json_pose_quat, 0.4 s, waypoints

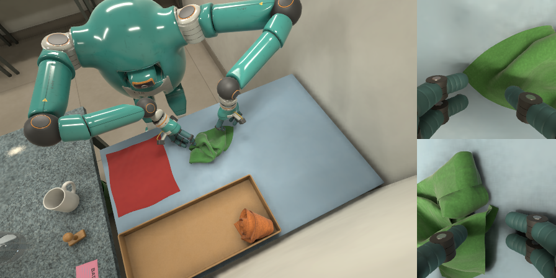R 401 111 32, 35 47 -81, -48 -65 -59, 36, tips 0 -27 145, 12 26 147, -12 26 146. L 380 289 67, -1 3 -100, 41 -91 -4, 34, tips 0 26 145, 12 -25 147, -12 -25 146. Base. Camera 804 137 833, -44 7 -89, 25 97 -5
{"right": {"position": [0.401, 0.111, 0.032], "rotation": [0.294, -0.904, 0.295, -0.098], "gripper": 0.036, "thumb": [0.000, -0.027, 0.145], "index": [0.012, 0.026, 0.147], "middle": [-0.012, 0.026, 0.146]}, "left": {"position": [0.380, 0.289, 0.067], "rotation": [0.018, -0.977, -0.210, 0.002], "gripper": 0.034, "thumb": [0.000, 0.026, 0.145], "index": [0.012, -0.025, 0.147], "middle": [-0.012, -0.025, 0.146]}, "base": [0.000, 0.000, 0.000]}

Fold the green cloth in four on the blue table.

{"right": {"position": [0.430, 0.158, 0.028], "rotation": [0.294, -0.905, 0.292, -0.099], "gripper": 0.037, "thumb": [0.000, -0.028, 0.145], "index": [0.012, 0.026, 0.146]}, "left": {"position": [0.382, 0.282, 0.025]}}
